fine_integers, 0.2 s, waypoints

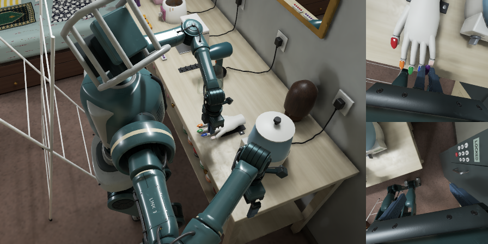R 303 -374 301, 0 0 -100, 0 -100 0, 110. L 360 28 95, -1 1 -100, 12 -99 -1, 11. Base. Camera 38 -692 1117, 16 61 -78, 96 -27 -1
30255,-37361,30120,31413,-6,-3,11000,35976,2770,9530,-31296,-1944,77,1070,0,0,0

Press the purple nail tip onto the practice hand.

30247,-37326,30148,31418,-6,2,11000,36116,1643,9030,-31355,-1585,45,19,-10,12,3
